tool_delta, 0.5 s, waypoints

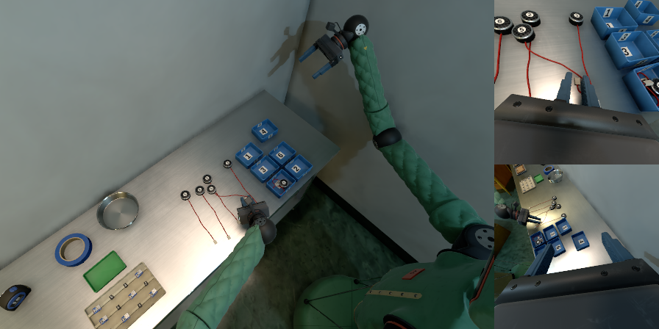R 284 715 862, -73 59 -35, -44 -1 90, 90. L 59 1025 433, -25 58 78, 95 0 31, 19. Camera 1041, 5 86 50, 100 -6 0

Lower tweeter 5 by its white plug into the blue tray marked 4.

R500500500500500500500 L500500500500500501481
